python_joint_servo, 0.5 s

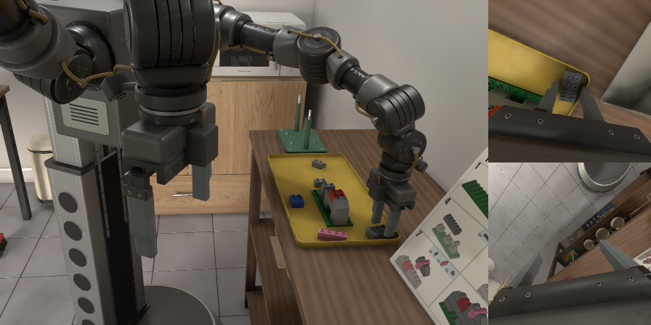R joints -20 133 22 109 -70 36 132, 429 -468 322, 0 0 -100, 0 100 0, 110. L joints 89 -11 -119 33 -72 23 -2, 648 56 37, 0 0 -100, 64 -77 0, 42. Torso joints 730. Base. Camera 646 -823 603, -32 83 -46, 92 38 4
right.servo_j([-0.345, 2.329, 0.378, 1.911, -1.225, 0.630, 2.305])
right.gripper.move(0.110)
left.servo_j([1.546, -0.189, -2.085, 0.583, -1.251, 0.405, -0.031])
left.gripper.move(0.042)
torso.move(0.730)
base.move(0.000, 0.000, 0.000)

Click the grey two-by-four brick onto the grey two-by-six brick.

left.servo_j([1.534, -0.200, -2.100, 0.557, -1.243, 0.417, -0.032])
left.gripper.move(0.002)
